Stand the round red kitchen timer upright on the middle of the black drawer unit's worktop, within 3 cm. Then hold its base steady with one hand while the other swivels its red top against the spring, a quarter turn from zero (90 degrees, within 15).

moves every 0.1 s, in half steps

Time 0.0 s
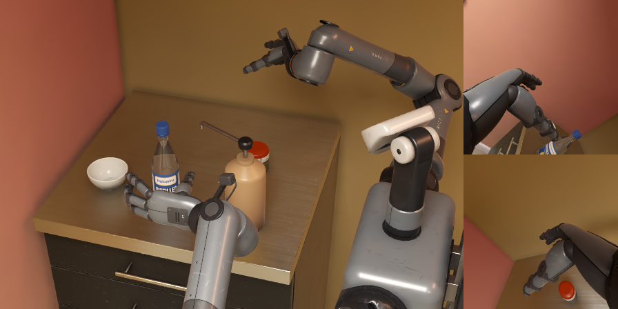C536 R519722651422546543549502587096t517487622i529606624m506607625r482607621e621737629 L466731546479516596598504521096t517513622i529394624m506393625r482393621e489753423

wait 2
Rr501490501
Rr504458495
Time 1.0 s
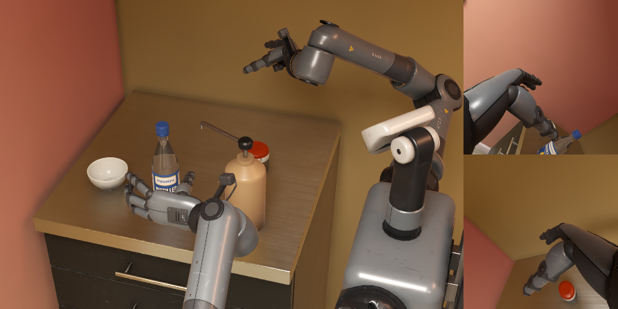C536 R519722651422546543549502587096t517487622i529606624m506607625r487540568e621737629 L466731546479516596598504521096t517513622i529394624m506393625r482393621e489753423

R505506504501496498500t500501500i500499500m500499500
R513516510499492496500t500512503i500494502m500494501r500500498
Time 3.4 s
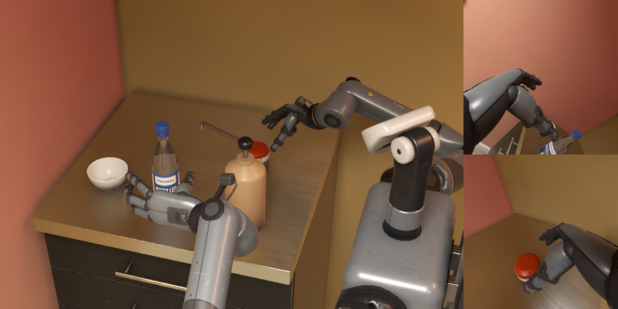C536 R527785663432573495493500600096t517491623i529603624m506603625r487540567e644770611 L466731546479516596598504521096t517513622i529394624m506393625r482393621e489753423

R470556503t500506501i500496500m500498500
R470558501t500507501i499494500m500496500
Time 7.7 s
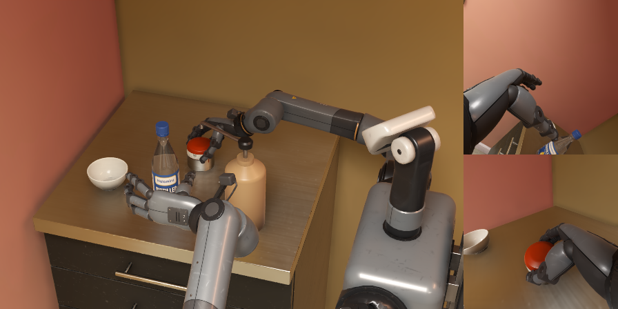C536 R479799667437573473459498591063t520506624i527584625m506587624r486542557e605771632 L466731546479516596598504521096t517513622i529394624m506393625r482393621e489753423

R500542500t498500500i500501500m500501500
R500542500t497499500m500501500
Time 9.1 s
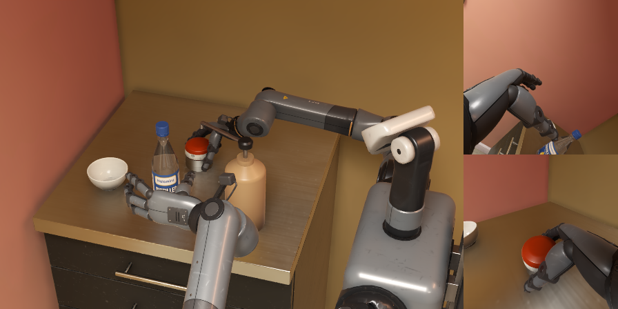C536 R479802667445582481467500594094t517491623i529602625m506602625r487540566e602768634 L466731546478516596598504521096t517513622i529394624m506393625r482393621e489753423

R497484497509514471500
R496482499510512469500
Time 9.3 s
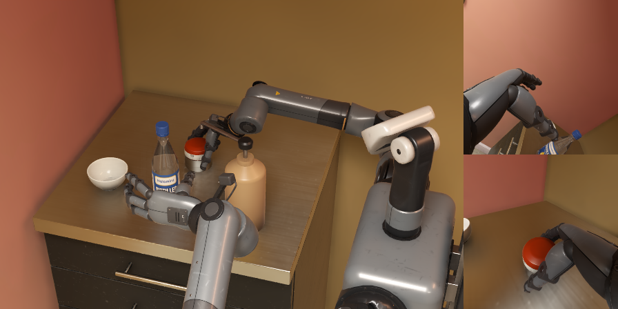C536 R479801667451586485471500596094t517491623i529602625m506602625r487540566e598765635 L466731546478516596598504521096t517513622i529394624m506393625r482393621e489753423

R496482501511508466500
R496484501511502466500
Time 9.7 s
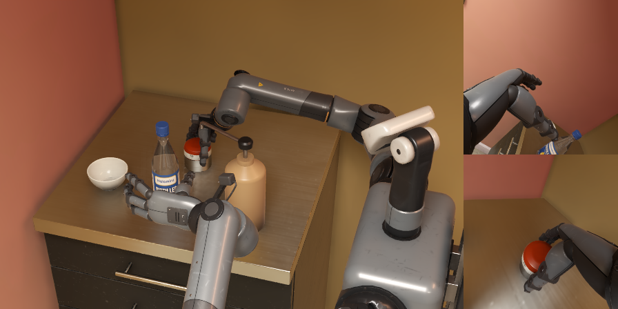C536 R479798667476597493472500596094t517491623i529602625m506602625r487540566e588761637 L466731546478516596598504521096t517513622i529394624m506393625r482393621e489753423

R496490499509486471500
R498492499510486476500
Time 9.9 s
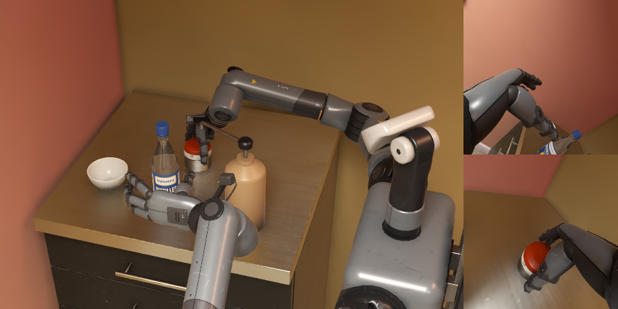C536 R479797667487599496467500594094t517491623i529602625m506602625r487540566e584760637 L466731546478516596598504521096t517513622i529394624m506393625r482393621e489753423

R498494499508486480500
R496496499505488483500
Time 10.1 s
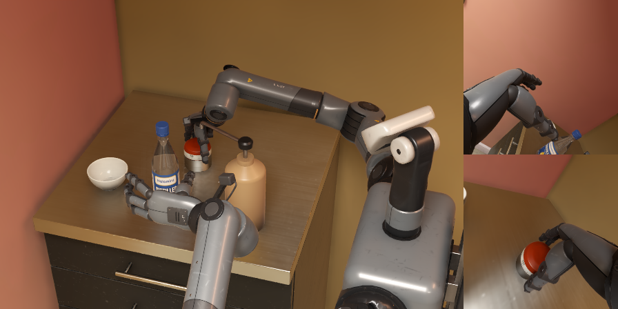C536 R479796667494600498463500593094t517491623i529602625m506602625r487540566e581760637 L466731546479516596598504521096t517513622i529394624m506393625r482393621e489753423

R496496499504490487500
R500498500505492491500
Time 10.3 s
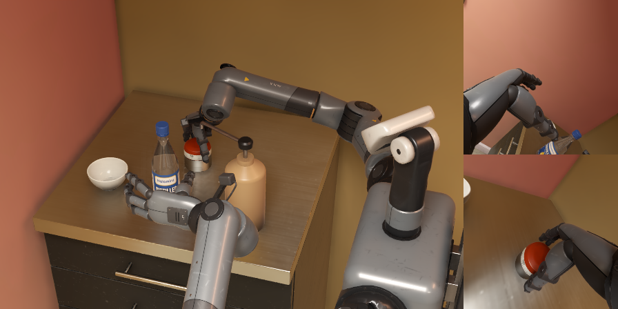C536 R479796667499600499460500591094t517491623i529602625m506602625r487540566e579759636 L466731546479516596598504521096t517513622i529394624m506393625r482393621e489753423

hold
hold
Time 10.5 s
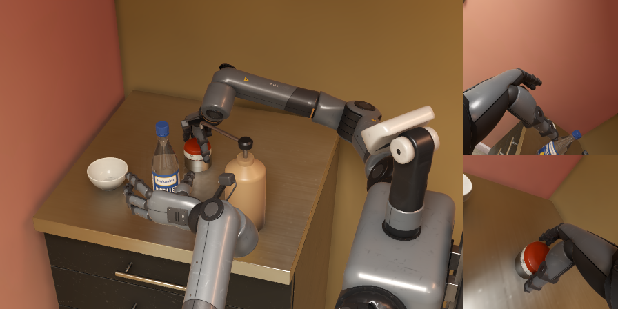C536 R479796667500600500459500591094t517491623i529602625m506602625r487540566e579759636 L466731546479516596598504521096t517513622i529394624m506393625r482393621e489753423

R500498500
hold
Rt500507501i500495500m500495500
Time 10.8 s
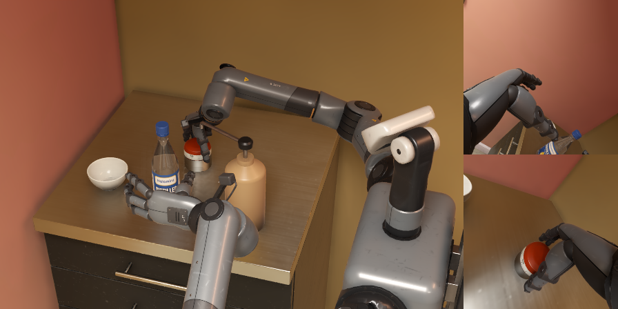C536 R479796667500600500459500591094t517492623i529602625m506602625r487540566e579759636 L466731546479516596598504521096t517513622i529394624m506393625r482393621e489753423

R499502502
R499504504m500495500
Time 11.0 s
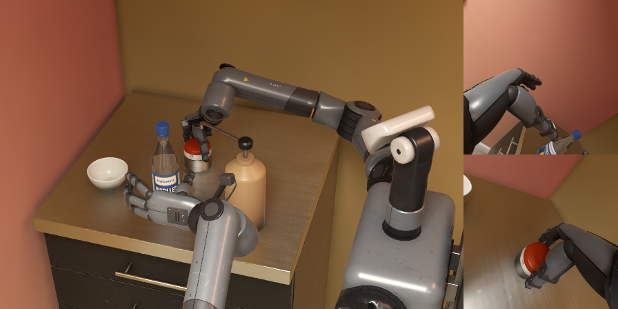C536 R479796668500600500459500591085t517496624i528597625m506598625r487540566e579759636 L466731546479516596598504521096t517513622i529394624m506393625r482393621e489753423

R501504504t500504500i500496500m500495500
Rt500503500i500496500m500495500
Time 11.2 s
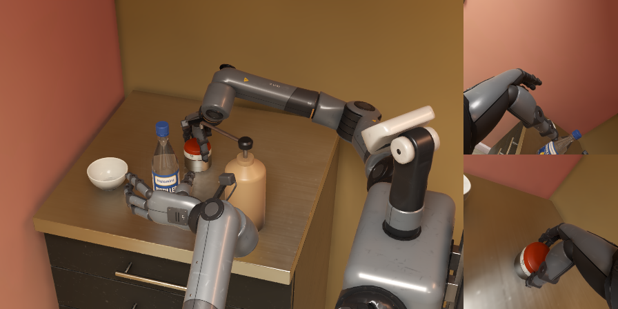C536 R479797668500600500459500591079t517499624i528595625m506595625r487540566e578759636 L466731546479516596598504521096t517513622i529394624m506393625r482393621e489753423

R499500502t500503500i500496500m500495500
Rt500503500i500496500m500495500
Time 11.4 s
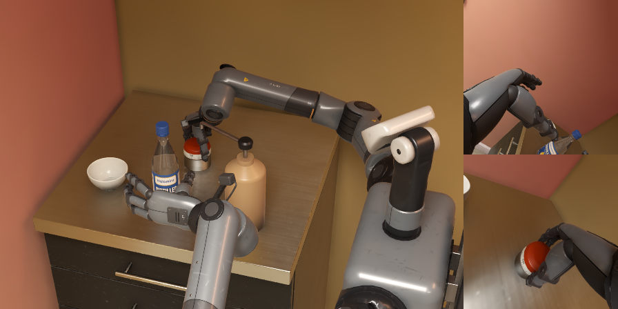C536 R479797668500600500459500591076t517500624i528593625m506593625r487540566e578759636 L466731546479516596598504521096t517513622i529394624m506393625r482393621e489753423

R500500500t500504500i500496500m500495500
Ri500496500m500495500
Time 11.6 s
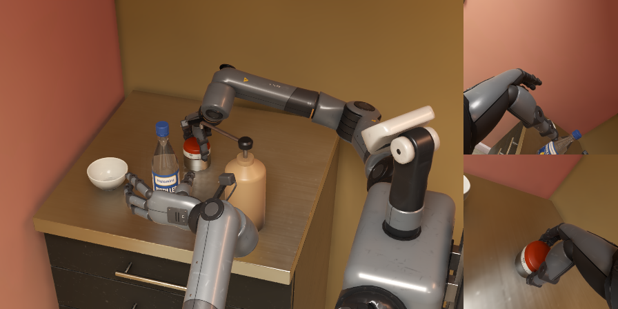C536 R479797668500600500459500591072t517502624i528591625m506590625r487540566e578759636 L466731546479516596598504521096t517513622i529394624m506393625r482393621e489753423

Rt500503500i500496500m500495500
Rt500498500i500501500m500495500 Lr500502501
Rt500501500i500499500m500499500 Lr502525501
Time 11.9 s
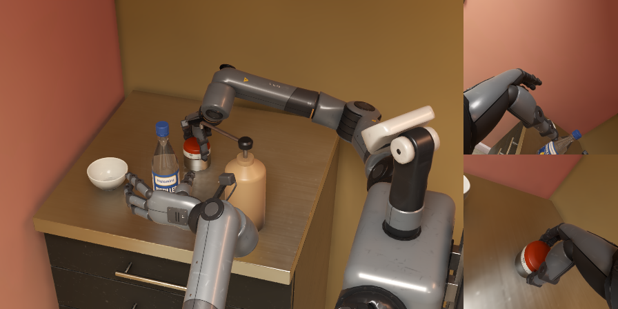C536 R479797668500600500459500591068t517503624i527589625m506587625r487540566e578759636 L466731546479516596598504521096t517513622i529394624m506393625r482393621e489753423

Rt500504500r500500498 Lr505554485
Rr500500497 Lr505560459
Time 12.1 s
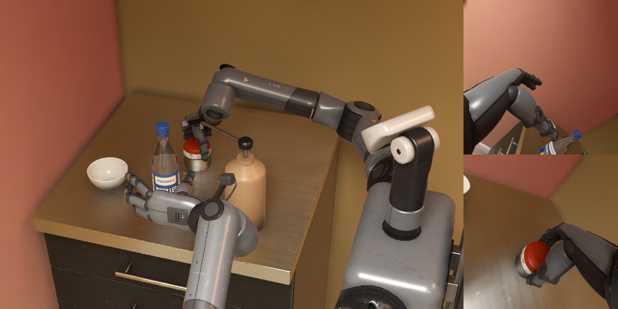C536 R479797668500600500459500591069t517503624i527589625m506587625r487540566e578759636 L466731546479516596598504521096t517513622i529394624m506393625r484420621e489753423

Ri500499500m500499500 Lr503540447
Rt500504500i500498500m500498500r500500497
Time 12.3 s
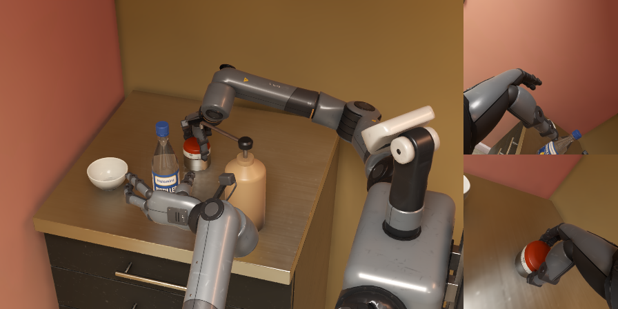C536 R479797668500600500459500591068t517504624i527589625m506587625r487540564e578759636 L466731546479516596598504521096t517513622i529394624m506393625r487458585e489753423

Rr500501498
Rr500501498 Lr500500494
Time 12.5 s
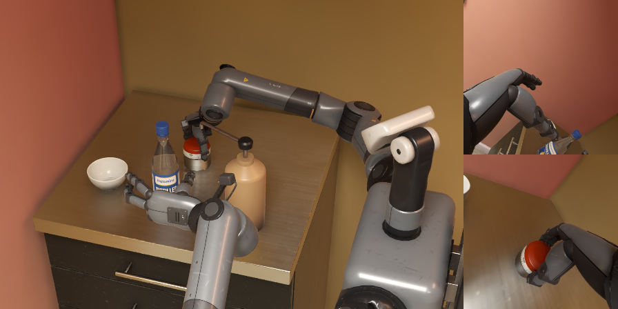C536 R479797668500600500459500591068t517504624i527589625m506587625r487540562e578759636 L466731546479516596598504521096t517513622i529394624m506393625r487459569e489753423

Ri500498500 Lr500500498
Rt500507500i500496500m500496499
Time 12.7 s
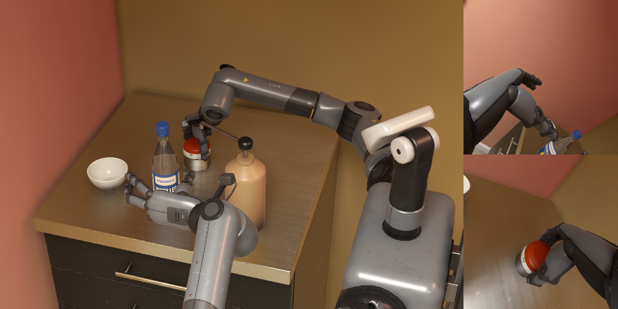C536 R479797668500600500459500591066t517505624i527588625m506586624r487541561e578759636 L466731546479516596598504521096t517513622i529394624m506393625r487459567e489753423

Rt501521499i499489500m500489498
Rt502535496i499483500m500483497r500500499
R500494500t502538494i499481499m500482496r500500497
R500480500t503539493i498480498m500481496
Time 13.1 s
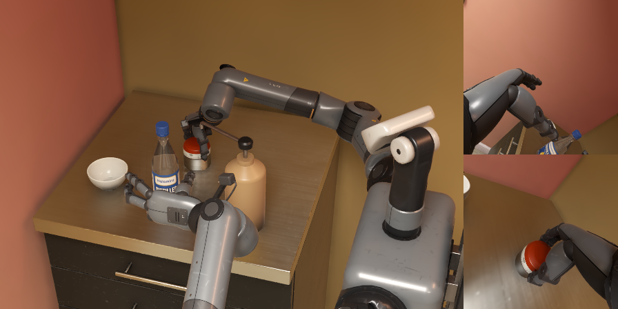C536 R479797668500600500459500591065t516506624i527587625m506586624r487541560e578759636 L466731546479516596598504521096t517513622i529394624m506393625r487459567e489753423

R501462498r500501497
R501448498499498502500
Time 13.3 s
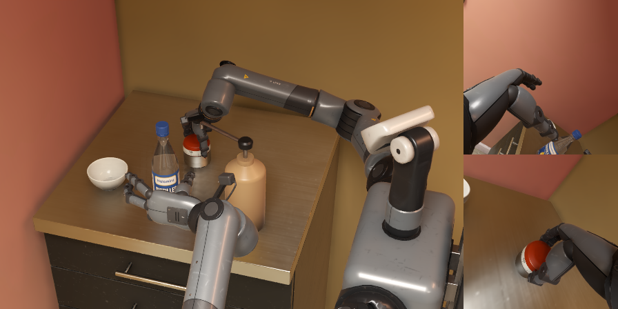C536 R479793668500600500459500591064t516506624i527587625m506586624r487541558e578758637 L466731546479516596598504521096t517513622i529394624m506393625r487459567e489753423

R501448498499498504500m500480496
R501470498
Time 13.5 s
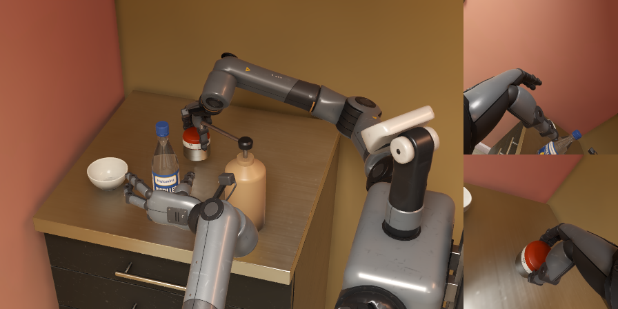C536 R479789668499600500458500591064t516506624i527587625m506586624r487542557e578756637 L466731546479516596598504521096t517513622i529394624m506393625r487459567e489753423

hold
hold
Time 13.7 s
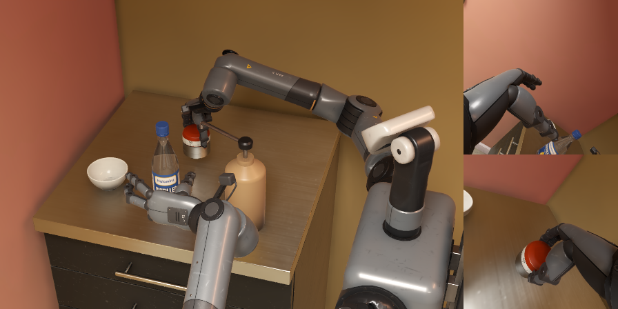C536 R479786668498600500458500591064t516506624i527587625m506586624r487542557e578756637 L466731546479516596598504521096t517513622i529394624m506393625r487459567e489753423

R500498500
R501490498500498500500e498504499 L502498501501502498500t500496501i500503501m500504500
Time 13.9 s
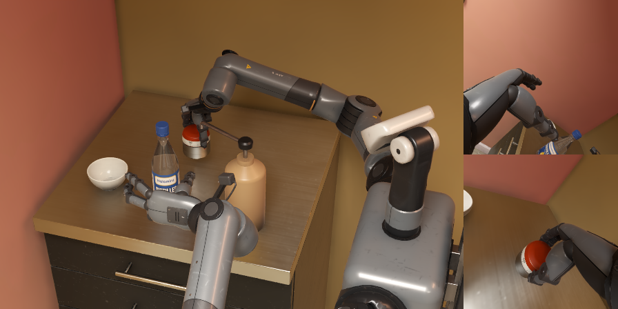C536 R479787668498600499458500591064t516506624i527587625m506586624r487542557e578756637 L466731546479516596598504521096t517513622i529394624m506393625r487459567e489753423

R499470496499496502500 L507498504502504494500t500493502m500503501r500500499
R499452496500494506500 L513496510502508488500t500501500i500501500m500501500
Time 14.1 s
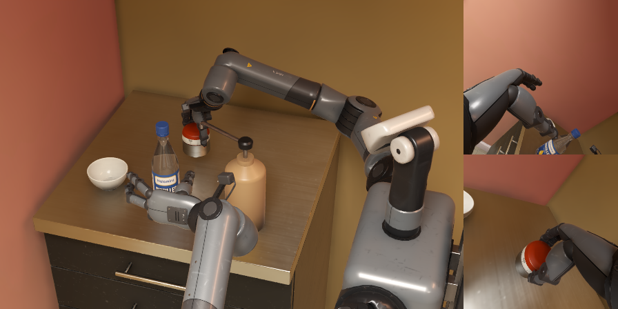C536 R479784668498600499456500590064t516506624i527587625m506586624r487542557e578756637 L467731547480516597598502520096t517510623i529396624m506396625r487459567e489753423

R500434494499492510500 L516496517503512482500t500499501i500502501m500502500
R499424489496488511500 L516494524503516478500i500501500
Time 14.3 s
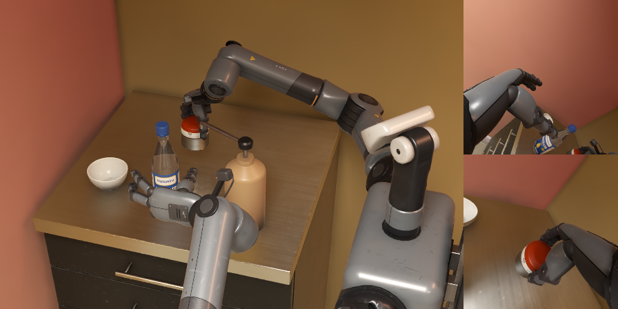C536 R479778667494600499454498589064t516506624i527587625m506586624r487542557e579754637 L468730549485516598599495516096t517510623i529397624m506396625r487459566e488753425

R498416487495484515500 L516494530504520474500r500500501
R498412485495480522500t505539493r500501499e518488502 L515496534505522470500t500499500
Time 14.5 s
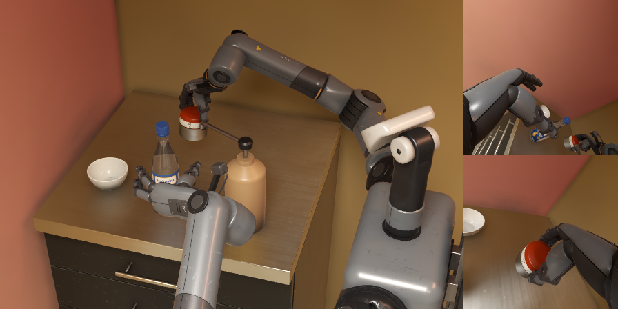C536 R478769666489599497449497586064t516506624i527587625m506586624r487542557e580751637 L470730552494516599599485508095t517509623i529398625m506397625r487459566e487754427

R498414480495478524500 L512496535505522470500
R498416479495478522500 L508496536505522470500
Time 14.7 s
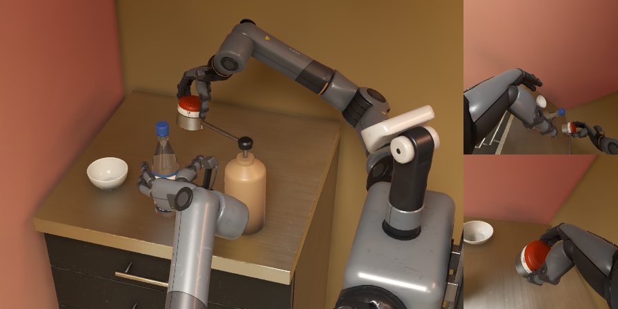C536 R478759664481598494442494581064t517506624i527587625m506585624r486543557e583750637 L472729556504514599597474500094t517508623i529398624m506397625r487459567e485755430

R497418476495480522500 L503496539505522470500
R496422474495480522500 L501496538505524470500
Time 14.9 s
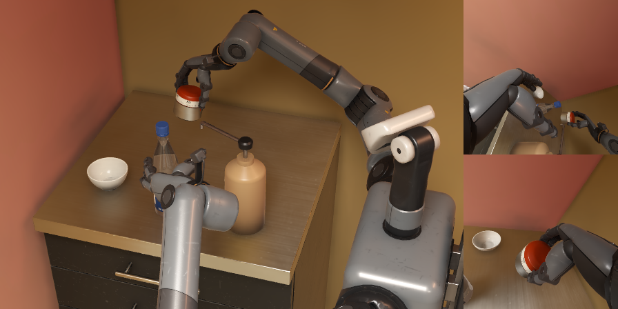C536 R477750661474596491437490577064t517506624i527587625m506585624r486543556e584749638 L473729561513511599593463491095t517509623i529398624m506398625r487459567e484757434

R497426470495478522500 L498498539505524470500
R499428468493478523500e500508500 L496498541504522468500
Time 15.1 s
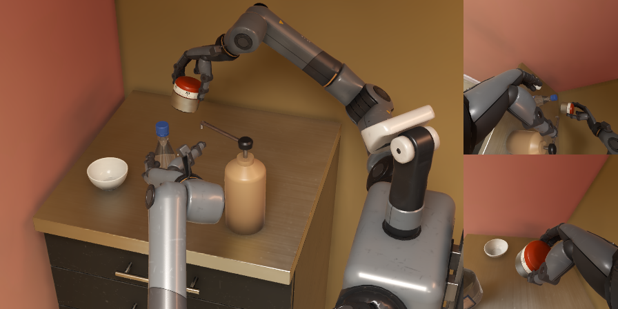C536 R476742658467594487431486571064t517506624i527587625m506585624r486543556e584749638 L473729565523507597587453482095t517509623i529398624m506398625r487459567e483759438

R500434466493478523500 L494496540504522468500
R501438465495480522500 L492498539505522470500
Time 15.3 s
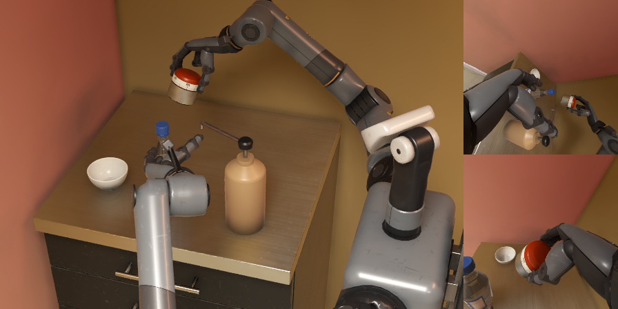C536 R476737655462591483428483567064t517506624i527587625m506585624r486543556e584750638 L472728568530503595580445477095t517509623i529398624m506398625r487459567e482761444

R500440460495480522500 L490498539505522470500
R502444454495478522500 L491498537505522470500
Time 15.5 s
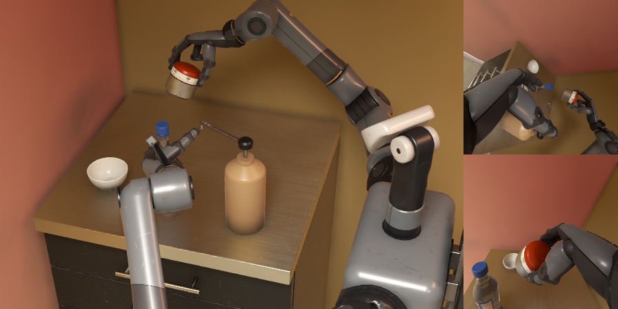C536 R476728649455586477424477560064t517506624i527587625m506585624r486543556e584751638 L471728574540496592569435467095t517509623i529398624m506398625r487459567e481764449

R504450453493478521500 L491498537505522470500
R506452454493478523500 L491498537506522468500
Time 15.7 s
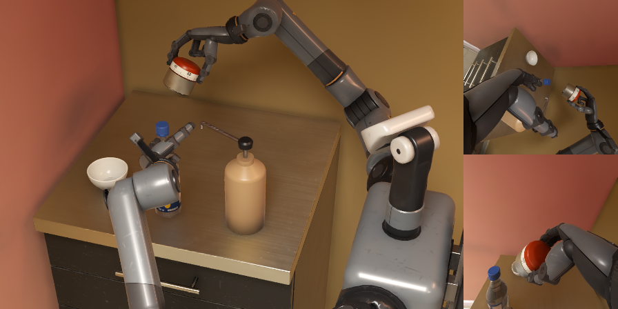C536 R476723644451582471421472554064t517506624i527587625m506585624r486543556e583752637 L471728578547490588558429461095t517509623i529398624m506398625r487459567e481766455

R507458452495478524500 L491496537506520468500
R508462448495478522500e489532496 L491496535505520470500
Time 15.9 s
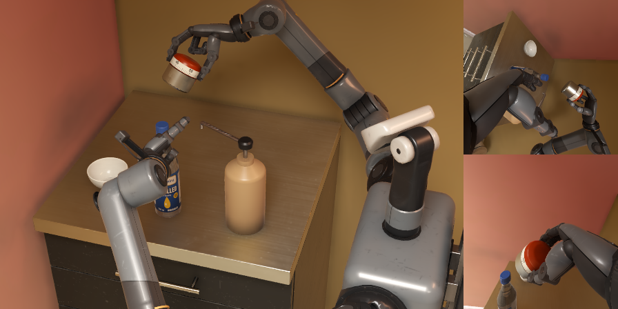C536 R477719640447578467420467550064t517506624i527587625m506585624r486543556e583755637 L470727581551484585548424456095t517509623i529398624m506398625r487459567e481768462

R512466443495478522500e485534495 L494496532505522470500
R513470443493480521500e487536494 L495496530505522470500
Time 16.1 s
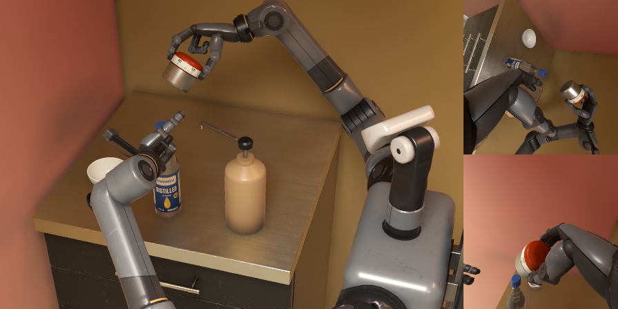C536 R478714632444572460419460542064t517506624i527587625m506585624r486543556e581759637 L469726585556474578532419450095t517509623i529398624m506398625r487459567e482769468

R516476442493480521500 L497496529505520470500
R518482443496478520500 L500494527505520470500
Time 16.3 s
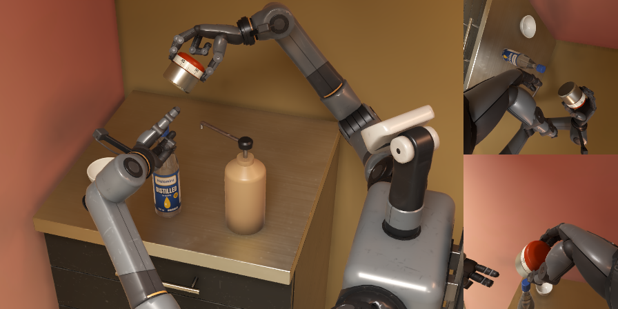C536 R479712628442568456419456539064t517506624i527587625m506585624r486543556e580763636 L469726588559468575522418447095t517509623i529398624m506398625r487459567e483769474

R517488445496480520500 L502494521505520472500
R518492449495484517500 L503494518505516476500
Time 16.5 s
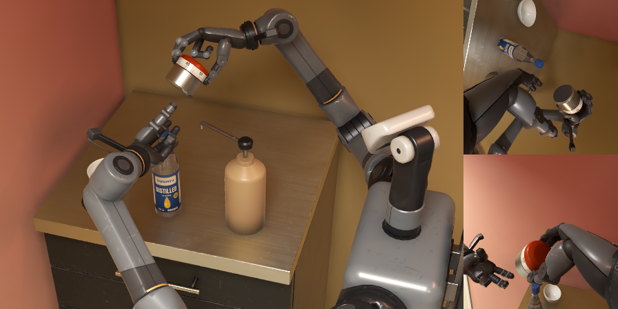C536 R481711621441563450420450533064t517506624i527587625m506585624r486543556e579767635 L469725590560460569509417445095t517509623i529398624m506398625r487459567e484769479

R517496453495486515500 L504494514505514478500
R517498459496486511500 L505494510503512482500
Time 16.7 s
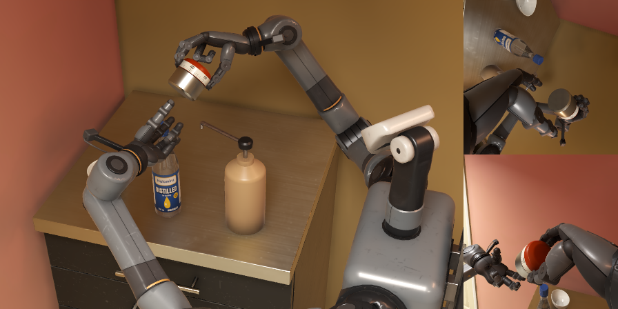C536 R483710615439558445422445528064t517506624i527587625m506585624r486543556e579771634 L469724593560452564495418443095t517509623i529398624m506398625r487459567e485769483

R515500465497488510500 L504496508502510486500
R511500472498492508500 L503498505501508490500
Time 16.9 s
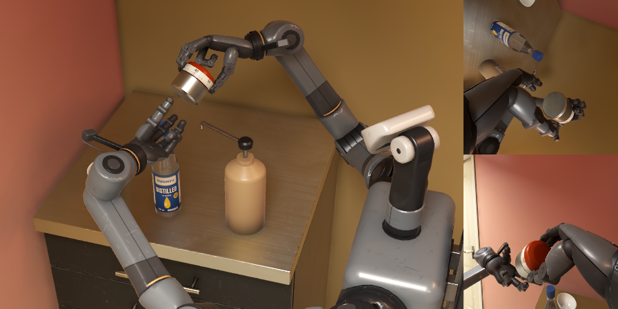C536 R485710611440555442422442525064t517506624i527587625m506585624r486543556e578774633 L470724593560448561489419442095t517509623i529398624m506398625r487459567e486769486

R507500485499496504500
R504500495499498502500
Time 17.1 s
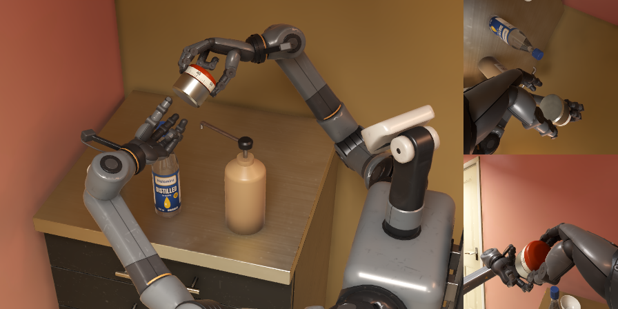C536 R485710609440554440423441524064t517506624i527587625m506585624r486543556e578775632 L470724594560447560486419442095t517509623i529398624m506398625r487459567e486769487

L503498499500500500500
hold
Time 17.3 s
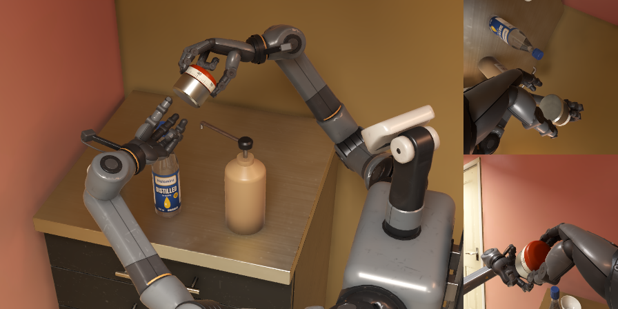C536 R485710609440553440423441524064t517506624i527587625m506585624r486543556e578775632 L470723594560447560486420442095t517509623i529398624m506398625r487459567e486769486

R500498500 L503498503
L508492513
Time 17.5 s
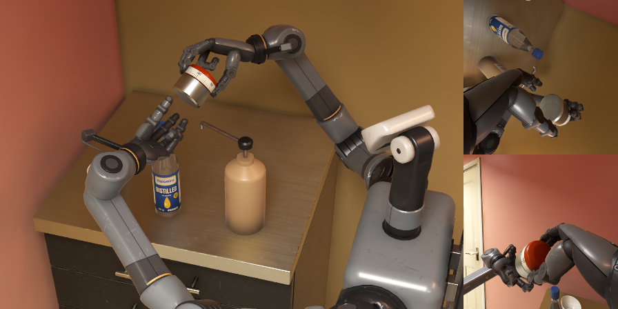C536 R485710609440553440423441524064t517506624i527587625m506585624r486543556e578775632 L470723594560447560486420442095t517509623i529398624m506398625r487459567e486768487

L518484524t500494501i500505501m500504500
L525480529i499506501m500505500
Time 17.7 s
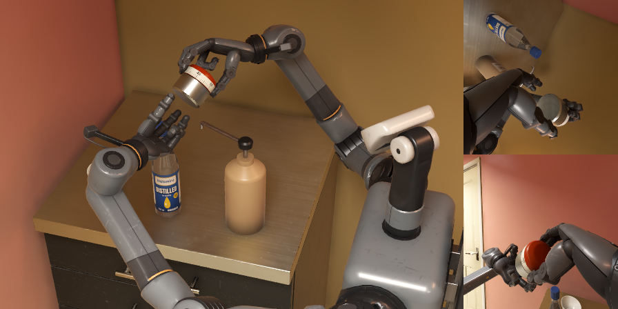C536 R485710609440553440423441524064t517506624i527587625m506585624r486543556e578775632 L472722596560447559486420442093t517508623i529399625m506398625r487459567e486767488

L527480529i499505500
L522480524i500499500m500501500
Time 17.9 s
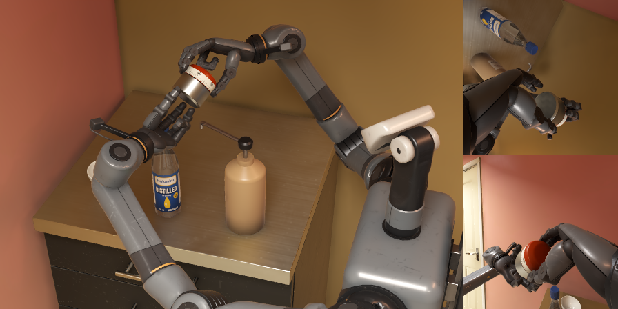C536 R485710609440553440423441524064t517506624i527587625m506585624r486543556e578775632 L474720600560447560486419442084t517503624i528403625m506402625r487459567e487766491

L517484518t500487501i500504500m500505500r500500498
L515488513t500499500i500501500m500502500r500501500
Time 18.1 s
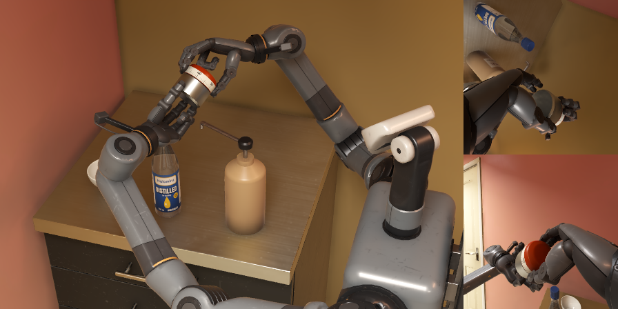C536 R485710609440553440423441524064t517506624i527587625m506585624r486543556e578775632 L476718602560447560486419443082t517501624i528403625m506403625r487459567e487764492

L510490509t500490501i500506501m500506500r500500499
L505496504t500505499i500499499m500499500r500500501
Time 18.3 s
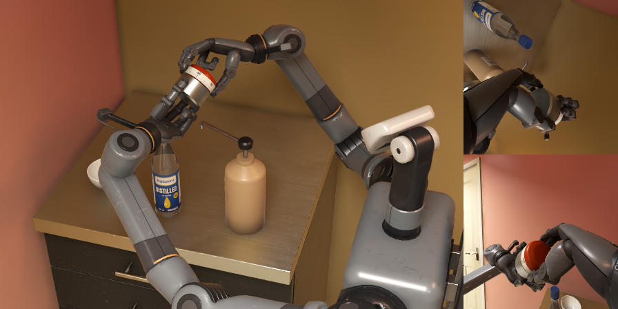C536 R485710609440553440423441524064t517506624i527587625m506585624r486543556e578775632 L477717603560447560486419442077t517499624i528405625m506405625r487460566e488764493

Lt500505499m500499500
Lt500506499i500498499
